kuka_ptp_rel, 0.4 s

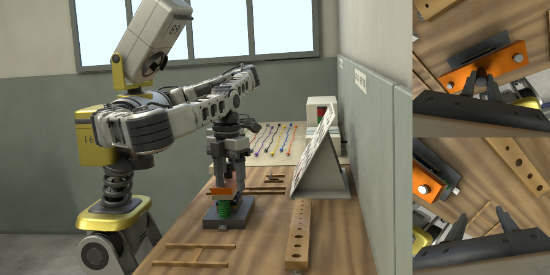R joints 96 56 -87 127 -82 95 19, 340 -190 156, 0 0 -100, 80 -60 0, 65. L joints 105 21 -95 122 -78 83 61, 297 25 150, 0 0 -100, -62 -78 0, 24. Torso joints 414. Base. Camera 564 -1435 485, -21 96 -16, 98 21 -7

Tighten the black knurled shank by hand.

R: PTP_REL {A1 -0.01, A2 0.04, A3 0.01, A4 0.05, A5 -0.01, A6 -0.01, A7 0.01}
L: PTP_REL {A1 -2.77, A2 -0.05, A3 2.66, A4 0.19, A5 -1.65, A6 2.78, A7 -49.20}
L: GRIP(0.0)
